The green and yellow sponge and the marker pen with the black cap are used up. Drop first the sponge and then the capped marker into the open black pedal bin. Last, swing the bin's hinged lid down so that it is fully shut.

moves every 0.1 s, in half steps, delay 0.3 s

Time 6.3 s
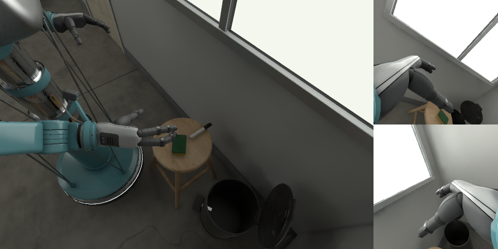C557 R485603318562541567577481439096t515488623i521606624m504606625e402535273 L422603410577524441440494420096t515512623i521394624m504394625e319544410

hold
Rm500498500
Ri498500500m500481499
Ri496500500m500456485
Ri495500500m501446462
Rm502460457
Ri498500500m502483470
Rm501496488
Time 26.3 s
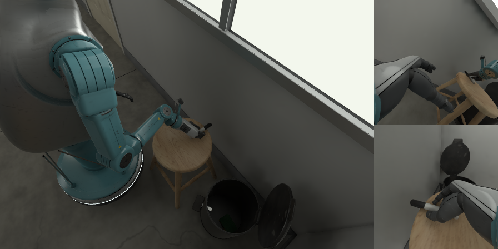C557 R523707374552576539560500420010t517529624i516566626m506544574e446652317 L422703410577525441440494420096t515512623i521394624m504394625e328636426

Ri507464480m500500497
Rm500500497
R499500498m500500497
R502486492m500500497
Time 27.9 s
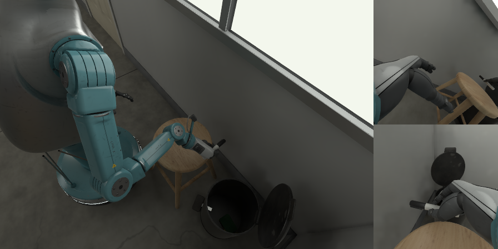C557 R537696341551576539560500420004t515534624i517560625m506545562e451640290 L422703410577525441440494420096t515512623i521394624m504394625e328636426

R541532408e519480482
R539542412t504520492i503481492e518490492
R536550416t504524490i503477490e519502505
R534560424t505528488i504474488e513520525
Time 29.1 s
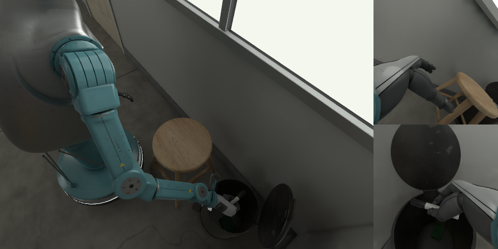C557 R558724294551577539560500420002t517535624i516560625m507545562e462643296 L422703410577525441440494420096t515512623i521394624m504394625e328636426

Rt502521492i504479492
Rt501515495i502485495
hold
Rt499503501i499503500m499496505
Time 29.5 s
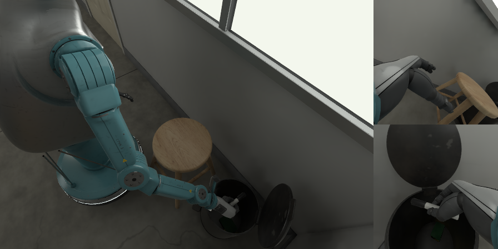C557 R558727293551577538560500420003t518535624i516560625m507545562e464645302 L422703410577525441440494420096t515512623i521394624m504394625e328636426

Rt499506501i500514501m499500509
Rt499509500i499522502m499500510
Rt499509499i498522501m500502511
Rt500501500i502522499m500503511
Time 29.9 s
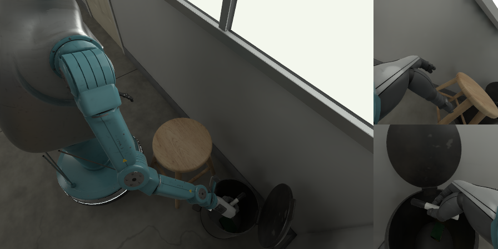C557 R558727293551577538559500420004t517533624i515561625m506545562e464645302 L422703410577525441440494420096t515512623i521394624m504394625e328636426

Rt501496500i505522497m500504511
Rt501495500i506522495m499505511
Ri505520493m499507511
Rt500498500i504517493m500508511
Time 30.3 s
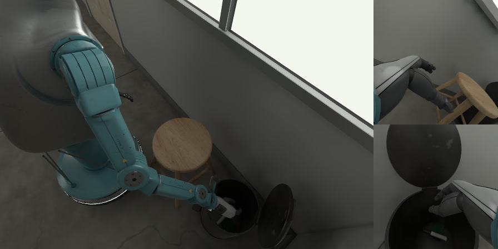C557 R558727293552577538559500420008t516542624i514585627m506545575e464645302 L422703410577525441440494420096t515512623i521394624m504394625e328636426

Ri503516491m500509511
Ri502514491m500511510
Rm500512509
Ri501508494m500513508
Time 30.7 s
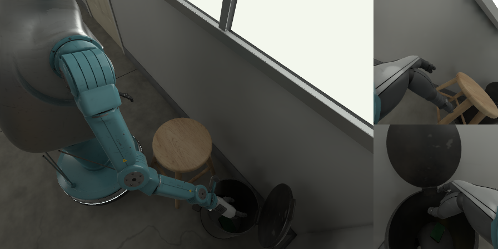C557 R558727293552577538559500420032t517537624i522616620m505553591e464645302 L422703410577525441440494420096t515512623i521394624m504394625e328636426

Ri501508494m500514507
Rm500515506
R500496500m500516505
R499474498500496500500m499517503
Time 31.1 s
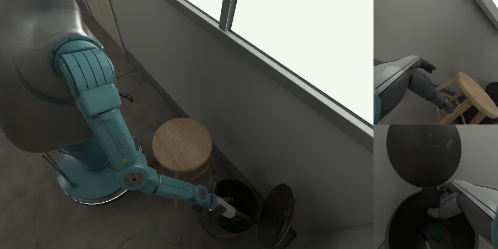C557 R558727293552577538559500420045t517536625i524626613m505568604e464645302 L422703410577525441440494420096t515512623i521394624m504394625e328636426

R496450498500490500500m499516502
R493424500500480500500m500512502
R491406501500472500500m500509503
R489394502501466502500m500507503
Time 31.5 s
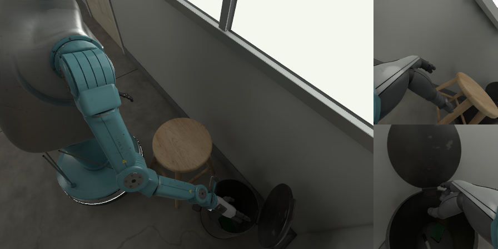C557 R558725293551577538560500420059t516537625i524633608m505588612e463644298 L422703410577525441440494420096t515512623i521394624m504394625e328636426

R490390499501464502500m500506503e511384408
R496388498502464499500m500507502e516384425
R501388497502464499500m500507502e516392444
R510388494502464499500m500507501
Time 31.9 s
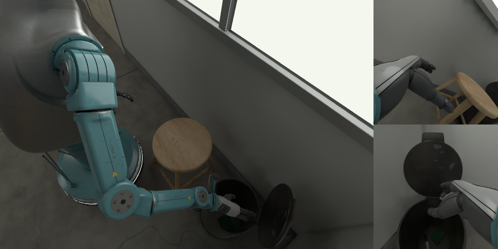C557 R555706293543577547574500432066t516537625i524633608m504603615e460627276 L422703410577525441440494420096t515512623i521394624m504394625e328636426

R521388488502464499500m500507501
R536396479500464500500m500507501
R552408474500466500500m500506501
R563434470500472500500m500507500
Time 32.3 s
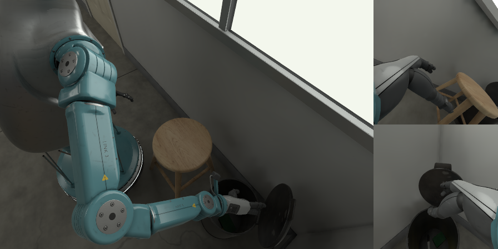C557 R555686293531577556587500451070t516537625i524633608m504611618e464603263 L422703410577525441440494420096t515512623i521394624m504394625e328636426

R568460466500478500500m500507500
R559482470m500507499
R545494478m500507499
R527500486500500500500m500507498
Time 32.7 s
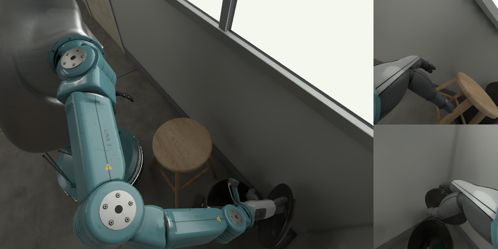C557 R564664288515577562597500477075t516537625i524633608m504621619e474589263 L422703410577525441440494420096t515512623i521394624m504394625e328636426

R515502494m500507498
Rm500507498
Rm500506497
Rm500504498
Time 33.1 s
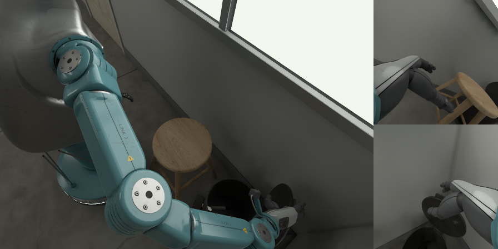C557 R574661284511577563598501482080t516537625i524633608m504631617e484590267 L422703410577525441440494420096t515512623i521394624m504394625e328636426

R499500498
R499504498
R505520497
R513536495t500501499
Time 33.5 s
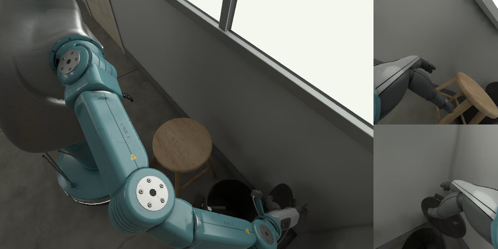C557 R575661283511577563598501482084t517536625i524633608m504639614e484590268 L422703410577525441440494420096t515512623i521394624m504394625e328636426

R510544497
R495546503501500497500
R473540514t500501499
R455532522
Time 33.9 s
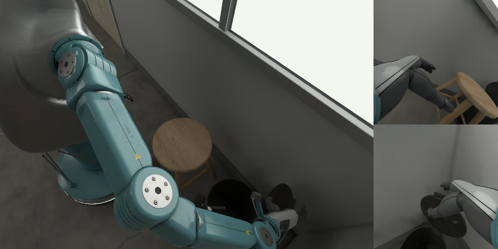C557 R576666282511577563598501482084t517537624i524633608m504640614e487593270 L422703410577525441440494420096t515512623i521394624m504394625e328636426

R439532527495498499500t501502499
R431540529488494495500t501502499i499501498
R423550534482492492500i498502498
R420546538476490486500i498506494
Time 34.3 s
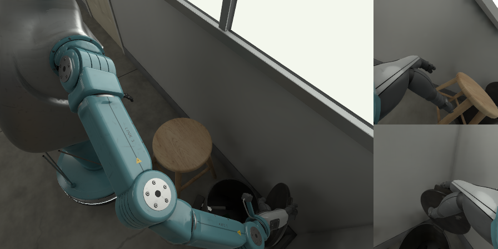C557 R571673285512576563598499482084t517538623i526634607m504640614e484599269 L422703410577525441440494420096t515512623i521394624m504394625e328636426

R424550536472488484500i499507493
R431556532471488482500i500505494
R437560528473490481500t500499501i501496503
R441564526473490479500i501494506m500499501
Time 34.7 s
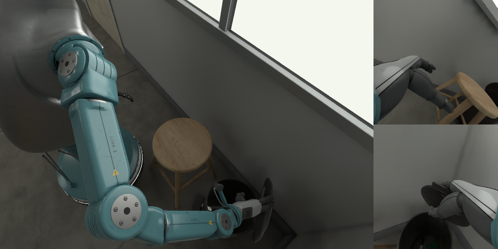C557 R558682291514582555599492486082t518540622i524635607m504640614e469602264 L422703410577525441440494420096t515512623i521394624m504394625e328636426

R447568524473492479500
R452572521473494479500i501499501
R457580518474494476500
R459588517474494476500m500500499
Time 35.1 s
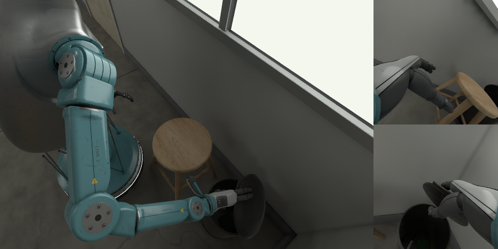C557 R542696297524590536597475499082t518539623i524634607m504640614e452616268 L422703410577525441440494420096t515512623i521394624m504394625e328636426

R463590515478496478500
R466584513483498482500t500501499
R472570512487500487500t499498500m500501500
R480558509490500492500t499495500
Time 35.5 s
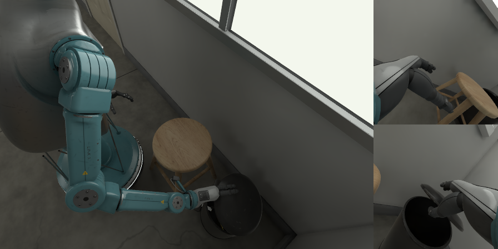C557 R534712301538590520591460509082t518539623i525633608m504639614e436638289 L422703410577525441440494420096t515512623i521394624m504394625e328636426

R489548504492500495500t499492500
R494542501495500496500t500492500
R490532503t501497499
R484522505
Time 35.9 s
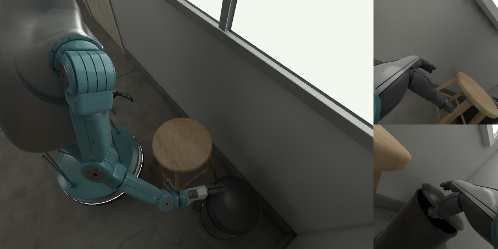C557 R528728303547587511586451515084t517537623i525633608m504640614e437649309 L422703410577525441440494420096t515512623i521394624m504394625e328636426

R477512509
R477506512500500500500t500501500
R483502507e487502513
hold
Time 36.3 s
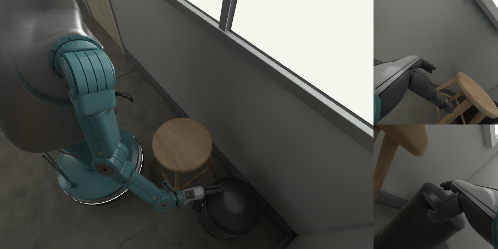C557 R526734304549586510585450516091t518530623i525633608m504640614e443651313 L422703410577525441440494420096t515512623i521394624m504394625e328636426

hold
hold
R496478500t498479503i493480512m499473511
R488452503t497461502i490468517m500424501
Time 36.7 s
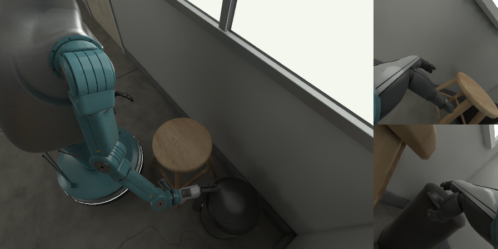C557 R523736306549586510585450516090t518532622i525633608m504640614e440651315 L422703410577525441440494420096t515512623i521394624m504394625e328636426

R475430508t498461499i492478511m502411463
R464416514499500498500m503440449e401460466
R453410519e401446454
R445412521m500499489e409438456
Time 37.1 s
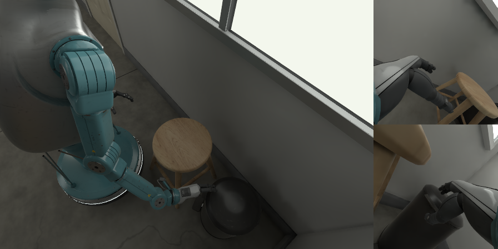C557 R521731306549587509585450516082t516512626i518615620m504603625e434650314 L422703410577525441440494420096t515512623i521394624m504394625e328636426

R443424522502500499500m500500497e422440470
R447436520t500499500e435446480
R458452516e452458489
R469464511e466468494
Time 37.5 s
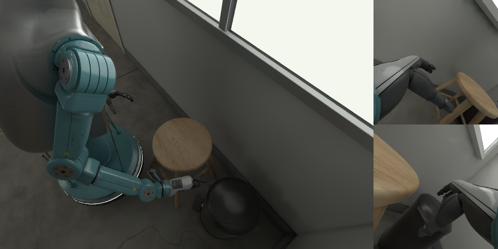C557 R512713309549587509585450516071t515489623i515606623m506544575e413639306 L422703410577525441440494420096t515512623i521394624m504394625e328636426

R481480507e481480495
R492492502
R498498501
hold
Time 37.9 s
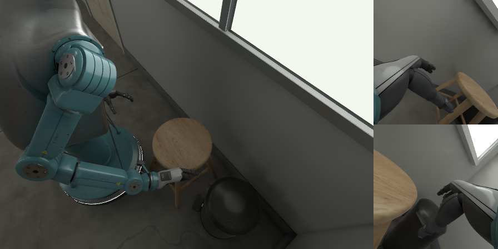C557 R503702313549587509585450516072t515488623i515606623m506544574e402630303 L422703410577525441440494420096t515512623i521394624m504394625e328636426

hold
hold
hold
hold
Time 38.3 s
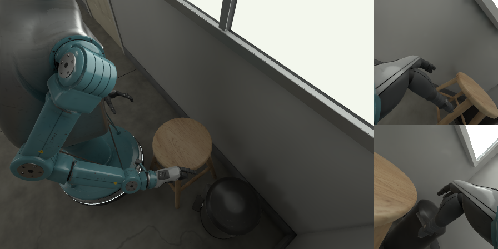C557 R501700314549586509585450516072t515488623i515606623m506544574e401628303 L422703410577525441440494420096t515512623i521394624m504394625e328636426

hold
hold
hold
hold
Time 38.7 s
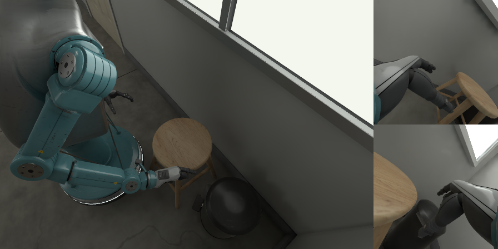C557 R501701313549586509585450516072t515488623i515606623m506544574e401628303 L422703410577525441440494420096t515512623i521394624m504394625e328636426

hold
hold
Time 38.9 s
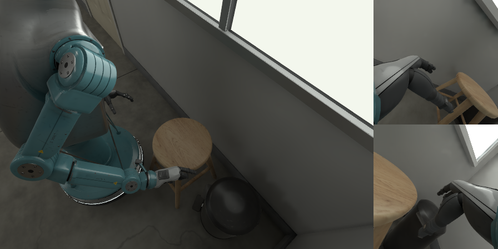C557 R501701313549586509585450516072t515488623i515606623m506544574e401628303 L422703410577525441440494420096t515512623i521394624m504394625e328636426

hold
hold
hold
hold
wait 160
done
